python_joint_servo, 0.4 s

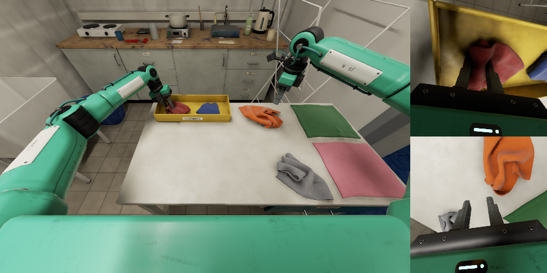R joints 94 51 -84 95 -87 98 -11, 619 -313 1065, 0 -1 -100, 82 -58 0, 30. L joints 75 26 -74 52 91 -82 22, 775 209 898, -1 -32 -95, -1 -95 32, 28. Torso joints 642. Base. Head 0 52. Camera 132 -1 1426, 62 0 -79, 0 -100 0
right.servo_j([1.638, 0.896, -1.473, 1.653, -1.523, 1.718, -0.194])
right.gripper.move(0.030)
left.servo_j([1.308, 0.458, -1.290, 0.906, 1.593, -1.425, 0.379])
left.gripper.move(0.028)
torso.move(0.642)
base.move(0.000, 0.000, 0.000)
head.move(-0.001, 0.901)

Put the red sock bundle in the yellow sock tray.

left.servo_j([1.311, 0.464, -1.287, 0.914, 1.593, -1.432, 0.383])
head.move(0.000, 0.901)
